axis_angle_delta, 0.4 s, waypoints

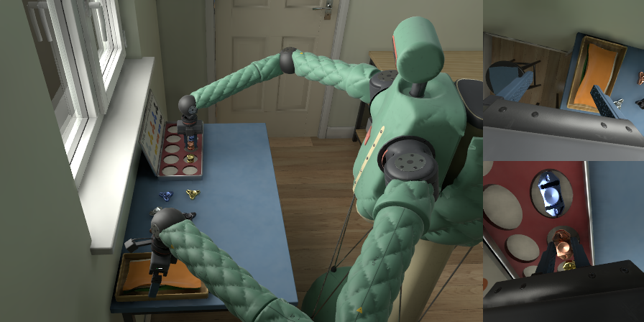R 856 -364 39, 0 0 -100, -98 -21 0, 30. L 748 475 212, 26 5 -97, 20 -98 0, 110. Base. Camera 427 1175 1217, 10 -77 -63, -99 -14 2

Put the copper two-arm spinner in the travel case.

right position: 0.0 0.0 -1.0; rotation: 0.17 -0.80 0.58 0.2; gripper: 2.0
left position: 0.0 0.0 0.0
base: 0.0 0.0 0.0
